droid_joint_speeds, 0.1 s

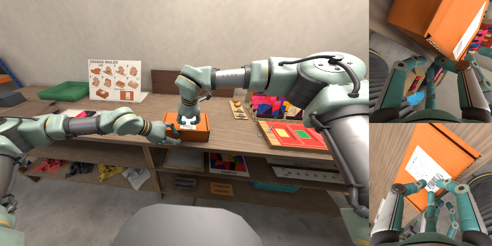R joints 113 10 -104 92 -119 87 53, 575 23 116, 44 4 -90, -90 -8 -44, 24, tips 0 -18 146, 17 12 147, -17 11 147. L joints 92 50 -95 121 -118 46 47, 512 75 53, 39 -64 -67, 81 -10 57, 20, tips 0 18 146, 16 -9 147, -15 -9 147. Torso joints 253. Base. Head 4 37. Camera 113 8 452, 79 5 -61, 7 -100 0

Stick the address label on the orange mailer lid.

[0.00, 0.00, 0.00, 0.00, 0.00, 0.00, 0.00, 0.86, 0.000, 0.000, 0.000, 0.000, 0.000, 0.000, 0.000, 0.000, 0.000, 0.00, 0.00, 0.00, 0.00, 0.00, 0.00, 0.00, 0.86, 0.000, 0.000, 0.000, 0.000, 0.000, 0.000, 0.000, 0.000, 0.000, 0.000, 0.000, 0.000, 0.00, 0.00, 0.00]
